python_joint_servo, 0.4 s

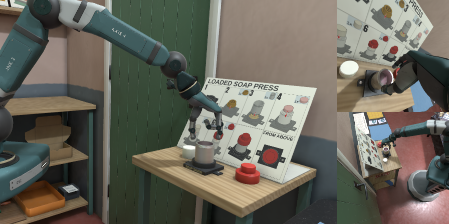R joints -12 21 96 26 0, 646 142 105, 0 0 -100, 98 21 0, 41, tips 15 8 124, 15 85 125, 7 44 74. Torso joints 471. Camera 583 -729 324, -6 98 -17, 100 7 5
arm.servo_j([-0.212, 0.363, 1.674, 0.456, 0.001])
arm.gripper.move(0.041)
arm.move_thumb(0.015, 0.008, 0.124)
arm.move_index(0.015, 0.085, 0.125)
arm.move_middle(0.007, 0.044, 0.074)
torso.move(0.471)

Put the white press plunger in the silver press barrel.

arm.servo_j([-0.310, 0.346, 1.722, 0.424, 0.002])
arm.move_index(0.015, 0.086, 0.125)
